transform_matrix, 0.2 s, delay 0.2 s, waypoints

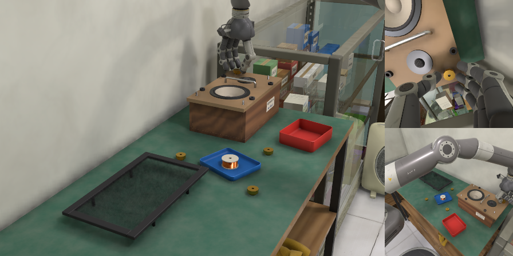R 639 -488 156, 3 -2 -100, 79 -62 3, 33, tips 0 -29 176, 30 27 178, 0 27 178, -30 27 178. Base. Camera 378 1218 683, 22 -88 -41, -97 -24 -1
matrix: 0.615 0.788 0.025 0.639 0.788 -0.615 -0.019 -0.488 0.001 0.032 -1.000 0.156; gripper: 0.033; thumb: 0.000 -0.029 0.176; index: 0.030 0.027 0.178; middle: 0.000 0.027 0.178; ring: -0.030 0.027 0.178
base: 0.000 0.000 0.000

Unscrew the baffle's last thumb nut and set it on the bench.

matrix: 0.899 0.438 0.015 0.640 0.439 -0.898 -0.028 -0.487 0.001 0.031 -1.000 0.156; gripper: 0.034; thumb: 0.000 -0.030 0.176; index: 0.030 0.026 0.177; middle: 0.000 0.027 0.179
